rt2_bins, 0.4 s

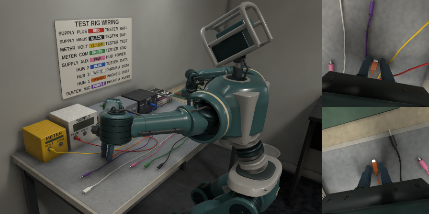R 378 -322 14, 0 -17 -99, -100 1 0, 23. L 383 353 16, 2 17 -98, 99 -12 0, 27. Base. Camera -303 977 611, 53 -76 -38, -81 -58 4

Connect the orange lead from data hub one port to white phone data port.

0 128 128 128 128 128 128 201 126 117 126 128 128 128 192 128 128 128
